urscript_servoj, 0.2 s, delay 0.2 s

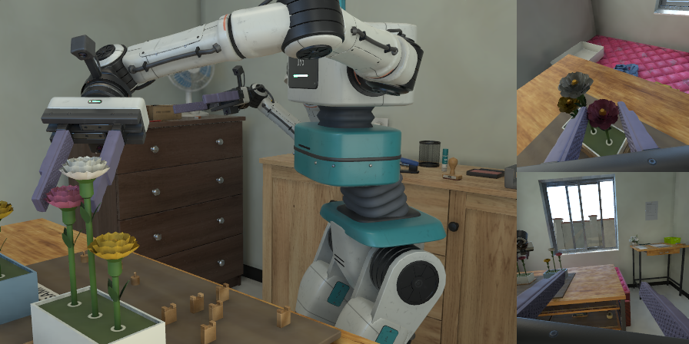R joints -28 22 65 133 -66 70 -33, 349 -361 1073, 84 53 -7, 51 -83 -23, 128. L joints 105 43 -115 79 -128 94 110, 601 500 1001, 23 77 -60, 96 -29 0, 51. Torso joints 342. Camera 529 1155 1139, -24 -96 -17, -97 24 0
servoj([-0.4958, 0.3775, 1.1345, 2.3223, -1.1554, 1.2186, -0.5738]) # right
rq_move(0) # right
servoj([1.8241, 0.7582, -2.0133, 1.3865, -2.2263, 1.6474, 1.9140]) # left
rq_move(153) # left
set_torso([0.342])

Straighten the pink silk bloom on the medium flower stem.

servoj([1.8240, 0.7597, -2.0112, 1.3863, -2.2216, 1.6456, 1.9117]) # left
rq_move(121) # left
